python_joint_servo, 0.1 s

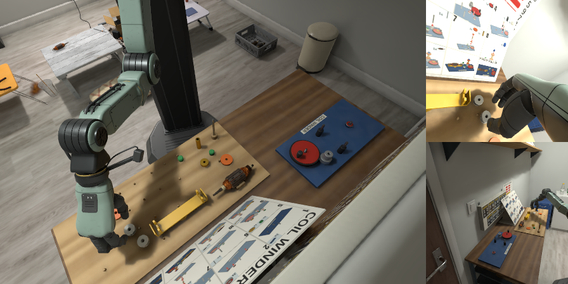R joints 19 25 89 2 -77 -3, 705 -191 72, 0 0 -100, 96 -27 0, 36, tips 19 29 148, 31 84 150, 8 84 150, -13 48 79. Torso joints 697. Base. Camera 902 35 673, -54 9 -84, 23 97 -5
arm.servo_j([0.337, 0.430, 1.557, 0.036, -1.344, -0.056])
arm.gripper.move(0.036)
arm.move_thumb(0.019, 0.029, 0.148)
arm.move_index(0.031, 0.084, 0.150)
arm.move_middle(0.008, 0.084, 0.150)
arm.move_ring(-0.013, 0.048, 0.079)
torso.move(0.697)
base.move(0.000, 0.000, 0.000)

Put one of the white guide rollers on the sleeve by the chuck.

arm.servo_j([0.335, 0.424, 1.546, 0.035, -1.326, -0.055])
arm.move_thumb(0.019, 0.028, 0.148)
arm.move_ring(-0.013, 0.048, 0.080)
